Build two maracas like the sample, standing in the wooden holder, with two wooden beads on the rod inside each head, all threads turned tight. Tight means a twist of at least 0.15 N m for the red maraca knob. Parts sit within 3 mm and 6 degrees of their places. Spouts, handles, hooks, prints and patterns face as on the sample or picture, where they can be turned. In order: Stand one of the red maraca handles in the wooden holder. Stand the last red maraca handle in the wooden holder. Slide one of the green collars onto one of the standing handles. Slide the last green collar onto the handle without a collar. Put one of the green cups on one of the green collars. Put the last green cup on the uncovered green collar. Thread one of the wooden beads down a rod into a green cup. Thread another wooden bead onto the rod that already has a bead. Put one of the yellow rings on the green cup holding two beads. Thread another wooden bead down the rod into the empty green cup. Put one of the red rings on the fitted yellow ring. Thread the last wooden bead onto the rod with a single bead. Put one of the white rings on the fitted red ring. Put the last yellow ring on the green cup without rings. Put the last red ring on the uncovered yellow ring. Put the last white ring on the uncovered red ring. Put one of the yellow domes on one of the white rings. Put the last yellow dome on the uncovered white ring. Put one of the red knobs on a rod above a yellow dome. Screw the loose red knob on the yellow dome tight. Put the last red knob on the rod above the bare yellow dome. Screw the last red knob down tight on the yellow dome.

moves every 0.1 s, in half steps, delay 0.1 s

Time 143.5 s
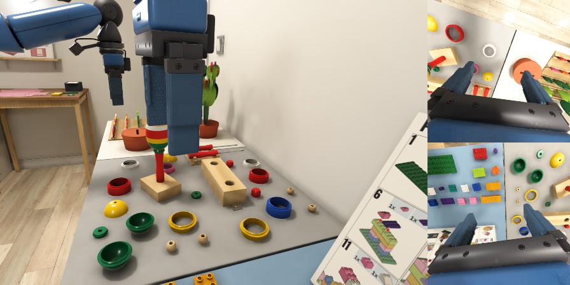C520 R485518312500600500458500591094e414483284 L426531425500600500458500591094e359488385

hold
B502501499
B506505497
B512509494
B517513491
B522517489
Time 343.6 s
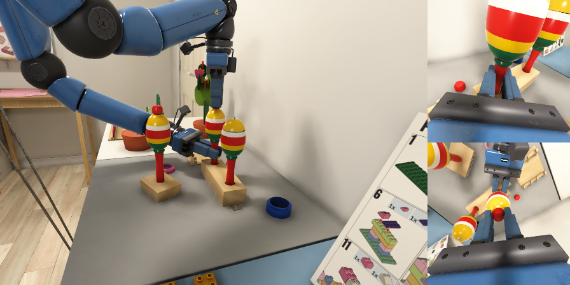C520 R500528408500600501511499599024e449487349 L504562406589518458457501410018e387510410

R498498499499618502500
R498498499499618502500
R497498501497618501500
R497500501497616501500
R497498501500616500500
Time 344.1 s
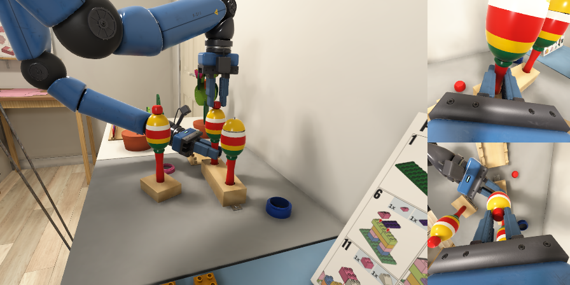C520 R500528408501600500598500522024e448487349 L504562406589518458457500410018e387510410

R498498499500610500510
R500498500499568502508
hold
R500498500500504500500
R500500500500492500500
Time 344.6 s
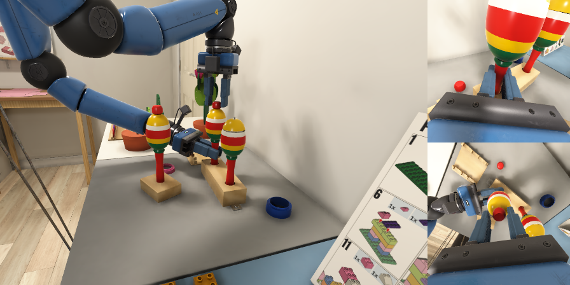C520 R500528408500600499592500460034e449487350 L504562406589519458457500410018e387510410

R500500500502450501500
R500500500502406501500
R500500500500388500500
R500500500500384500500
R500500500500382500500
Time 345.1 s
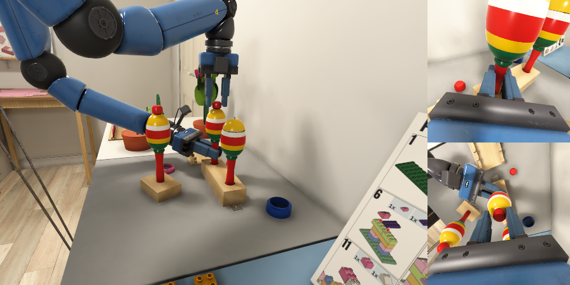C520 R500528408500600500596500528032e449487350 L504562406589519458457500410018e387510410

R500500500500384500500
R498498499500384500500
R498498499500382500500
R500500500500384500500
R500500500500384500500
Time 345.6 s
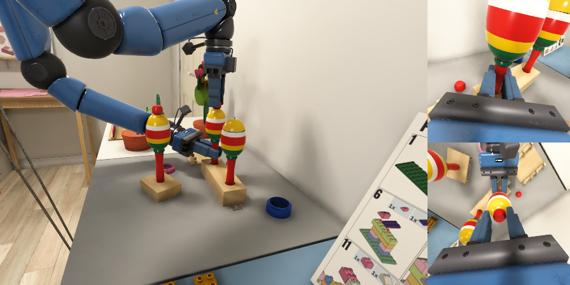C520 R500528408500600500517500599032e448487349 L504562406589519458457500410018e387510410

R500500500500382500500
R500500500500384500500
R500500500500384500500
R500500500500382500500
R500500500500384500500
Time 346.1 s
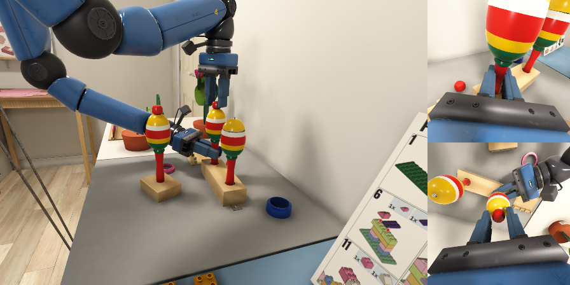C520 R500528408500600500419500558032e448487349 L504562406589519458457500410018e387510410

R500498500500384500500
R500498500500384500500
R500500500500384500500
R500500500500382500500
R500500500500384500500
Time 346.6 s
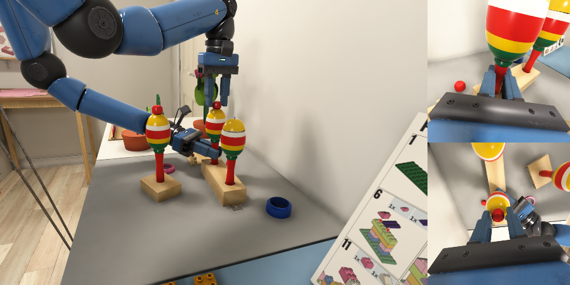C520 R500528408500600500407500463032e449487349 L504562406589519458457500410018e387510410

R500500500500384500500
R500500500500382500500
R500498500500384500500
R500498500501390498468
R500500500501428498500
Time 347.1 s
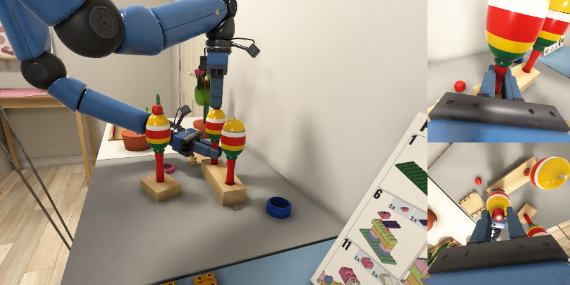C520 R500528408500600500503500400032e449487350 L504562406589519458457500410018e387510410

R498500499500472500500
hold
R500500500500498500500
hold
hold
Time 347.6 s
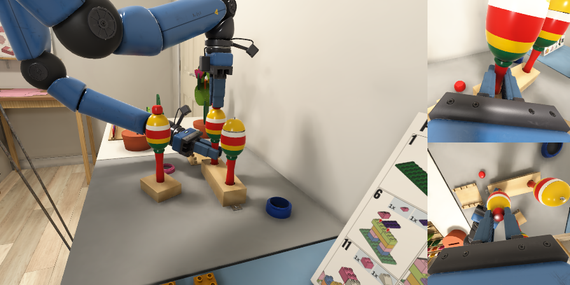C520 R500528408500600500526500403024e449487349 L504562406589519458457500410018e387510410

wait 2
R500500500500550500500
R500500500500600500500
R500500500500616500500
R498500499500618500500
R498500499500618500500
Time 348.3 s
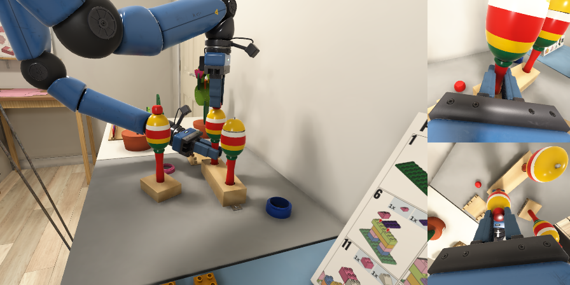C520 R500528408500600500478500403024e449487349 L504562406589519458457500410018e387510410

R500500500499618502500
R500500500499616502500
R498500499499616502500
R498500499499618502500
R498500499499618502500
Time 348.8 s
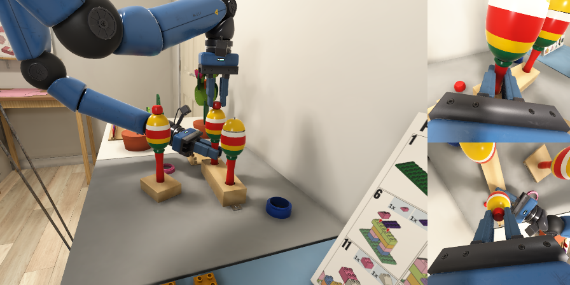C520 R500528408500600501401500489024e449487349 L504562406589519458457501410018e387510410

R498500499500618500500
R498498499500618500500
R498498499499618502500
R500500500499616502500
R500500500500618500500
